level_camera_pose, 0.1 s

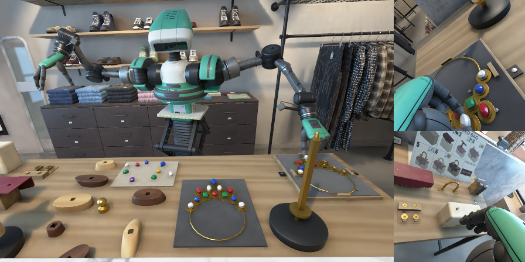R -614 110 844, 0 100 0, -61 0 -79, 96, tips 15 -12 123, 21 106 124, 4 106 125, -13 107 122, -28 104 102. L 408 373 637, -1 100 0, -6 0 100, 7, tips 16 -32 125, 15 -64 126, 6 -44 65, -10 -43 57, -22 -41 52. Base. Camera 421, -1 38 93, 100 3 0
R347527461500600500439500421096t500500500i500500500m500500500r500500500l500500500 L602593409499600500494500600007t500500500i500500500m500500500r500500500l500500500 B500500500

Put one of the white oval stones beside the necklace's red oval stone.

L602595410499600500495500600000t501491498i502509497
